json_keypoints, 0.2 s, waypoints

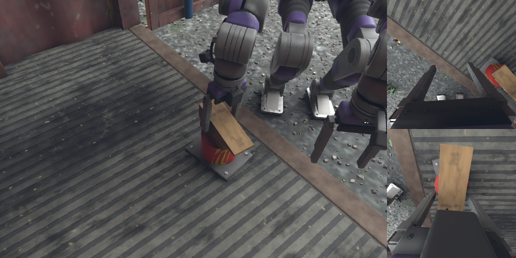R 420 -297 139, -8 -7 -99, 64 -77 0, 80. L 566 -53 211, 0 0 -100, 0 -100 0, 80. Camera 955 -291 691, -66 -9 -74, -14 99 0
{"right": {"points": [430.0, -289.3, 258.0, 388.3, -258.9, 138.7, 452.0, -335.6, 138.6]}, "left": {"points": [566.0, -52.5, 331.4, 566.0, -102.5, 211.4, 566.0, -2.5, 211.4]}}

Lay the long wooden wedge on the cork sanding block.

{"right": {"points": [428.9, -288.4, 282.0, 387.2, -258.0, 162.7, 450.9, -334.7, 162.6]}, "left": {"points": [566.1, -52.5, 331.4, 566.1, -102.5, 211.4, 566.1, -2.5, 211.4]}}
